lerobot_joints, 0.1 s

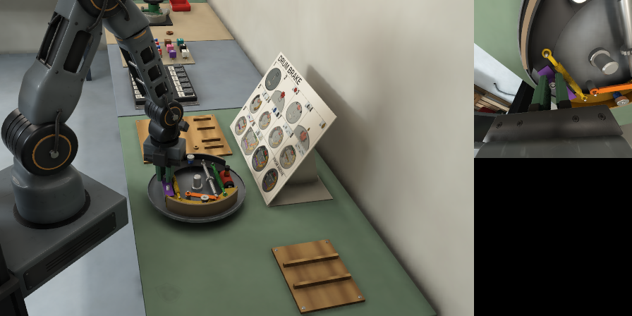R joints 13 21 139 -1 20 -36, 348 -68 69, 0 0 -100, 40 -92 0, 12. Torso joints 587. Base. Camera -394 -749 807, 70 44 -56, 57 -82 7
{"j1.pos": 13.1, "j2.pos": 21.4, "j3.pos": 138.8, "j4.pos": -0.8, "j5.pos": 19.9, "j6.pos": -35.9, "grip.pos": 13, "t1.pos": 587.4, "forward.pos": 0.0, "left.pos": 0.0, "turn_left.pos": 0.0}

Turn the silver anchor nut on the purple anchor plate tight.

{"j1.pos": 13.1, "j2.pos": 21.5, "j3.pos": 138.7, "j4.pos": -0.5, "j5.pos": 20.0, "j6.pos": -8.2, "grip.pos": 0, "t1.pos": 587.5, "forward.pos": 0.0, "left.pos": 0.0, "turn_left.pos": 0.0}
